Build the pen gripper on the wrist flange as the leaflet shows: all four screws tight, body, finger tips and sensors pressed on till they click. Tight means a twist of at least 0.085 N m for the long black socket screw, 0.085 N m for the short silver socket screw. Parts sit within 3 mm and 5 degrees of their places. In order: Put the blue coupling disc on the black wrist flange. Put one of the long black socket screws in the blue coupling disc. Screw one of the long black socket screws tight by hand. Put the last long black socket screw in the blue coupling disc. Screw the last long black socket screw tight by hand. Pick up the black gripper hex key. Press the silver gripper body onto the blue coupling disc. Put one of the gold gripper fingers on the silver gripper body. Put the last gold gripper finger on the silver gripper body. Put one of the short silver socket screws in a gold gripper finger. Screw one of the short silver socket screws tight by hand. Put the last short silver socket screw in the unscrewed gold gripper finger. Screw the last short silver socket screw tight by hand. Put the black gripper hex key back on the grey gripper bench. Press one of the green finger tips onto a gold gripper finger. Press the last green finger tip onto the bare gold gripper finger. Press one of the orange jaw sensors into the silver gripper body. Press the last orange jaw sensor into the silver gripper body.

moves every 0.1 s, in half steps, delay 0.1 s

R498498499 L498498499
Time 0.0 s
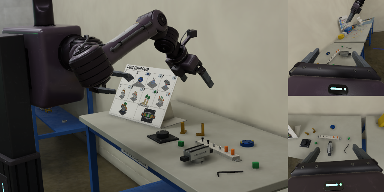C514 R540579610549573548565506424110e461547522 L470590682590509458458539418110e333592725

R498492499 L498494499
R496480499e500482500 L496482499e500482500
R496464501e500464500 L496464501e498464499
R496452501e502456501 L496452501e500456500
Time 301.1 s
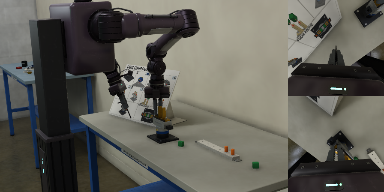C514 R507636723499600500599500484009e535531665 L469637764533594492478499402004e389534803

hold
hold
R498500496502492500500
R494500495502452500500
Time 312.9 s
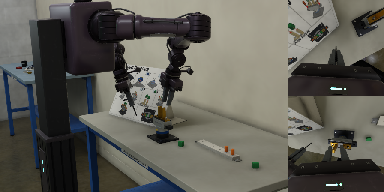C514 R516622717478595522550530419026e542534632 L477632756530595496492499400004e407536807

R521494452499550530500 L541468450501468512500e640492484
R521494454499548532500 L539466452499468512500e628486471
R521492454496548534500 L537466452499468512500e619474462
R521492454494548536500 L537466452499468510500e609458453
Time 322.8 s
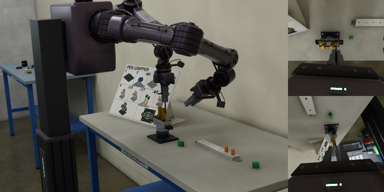C514 R538615679443561555424486436026e528539590 L515618706500600500538500408004e481518765

L496504500
hold
hold
hold
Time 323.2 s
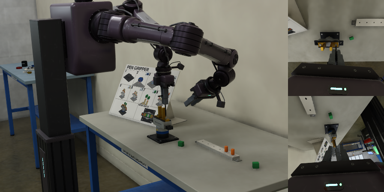C514 R537615679443561555424486436026e528539590 L515620706501600500538499408004e481519764

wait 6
L498502504
hold
L498502502
L496504500
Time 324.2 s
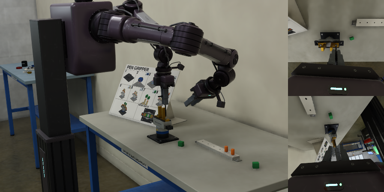C514 R537615678443561555424486436026e528539590 L515620706501600500538500408004e481519765

L496504500
hold
hold
L498500502500504500500
L498502502500510500500
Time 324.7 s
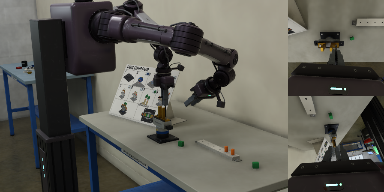C514 R537615678443561555424486436026e528539590 L515621706501600500538500408004e481520764

L498500500500514500500
L498500500500518500500
L496502502500518500500
L496504502500518500500
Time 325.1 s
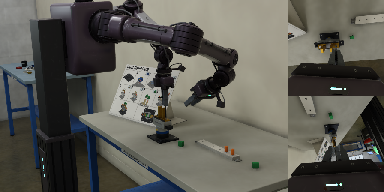C514 R537615679443561555424486436026e528539590 L515621706500600500528500404004e482519764

L496504502500518500500
L498500502500516500500
L496500502500516500500
L496502502500518500500
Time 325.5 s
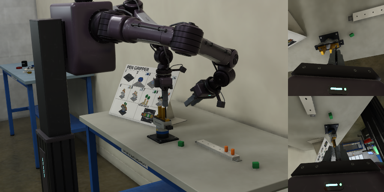C514 R537615678443561555424486436026e528539590 L515622706500600500515500401004e482518763

L496502502500518500500
L496502502500518500500
L496502502500518500500
L498502502500518500500
